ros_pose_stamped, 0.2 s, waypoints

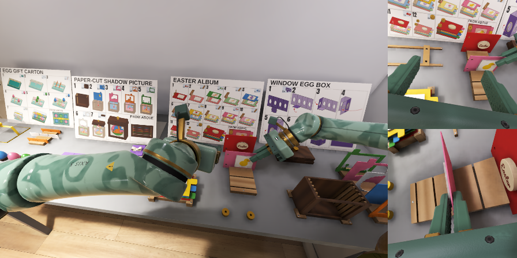R 430 -379 73, 24 67 -70, 86 -49 -17, 6. L 435 -157 216, 61 -55 -57, -67 -74 1, 90. Base. Head -22 39. Camera 177 -33 508, 72 -29 -63, -38 -93 0
right_pose: {position: {x: 0.4302, y: -0.3785, z: 0.0726}, orientation: {x: -0.812, y: -0.436, z: -0.290, w: 0.259}}
right_gripper: {position: 0.0059}
left_pose: {position: {x: 0.4354, y: -0.1574, z: 0.2163}, orientation: {x: 0.827, y: -0.316, z: 0.433, w: 0.169}}
left_gripper: {position: 0.0898}
base: {forward: 0.0000, left: 0.0000, turn_left: 0.000}
head: {pan: -0.388, tilt: 0.680}

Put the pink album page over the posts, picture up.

right_pose: {position: {x: 0.4333, y: -0.3804, z: 0.0930}, orientation: {x: -0.812, y: -0.435, z: -0.291, w: 0.258}}
right_gripper: {position: 0.0000}
left_pose: {position: {x: 0.4356, y: -0.1572, z: 0.2160}, orientation: {x: 0.828, y: -0.316, z: 0.432, w: 0.169}}
head: {pan: -0.387, tilt: 0.680}
